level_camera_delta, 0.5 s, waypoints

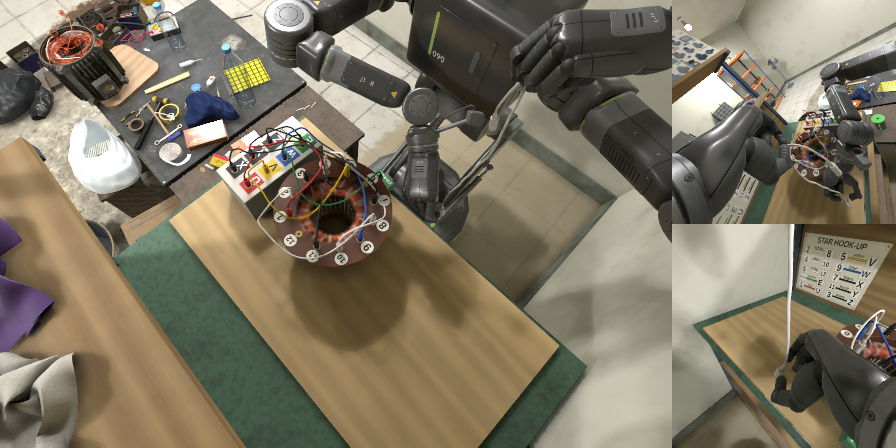R 210 681 298, 45 85 -28, -39 -10 -92, 13, tips 18 27 107, 17 67 108, 6 43 74, -10 40 66, -22 39 60. L 226 341 316, -33 94 7, 92 34 -21, 0, tips 18 -39 107, 19 -51 108, 7 -45 63, -10 -43 56, -22 -42 51. Base. Camera 832, -2 93 37, 100 2 0

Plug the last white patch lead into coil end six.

R504499498500500500499t500500500i501501500m500500499r500500499l500500500 L499500500t502482488i504516487m500500500r501501501l500500500 B500500499
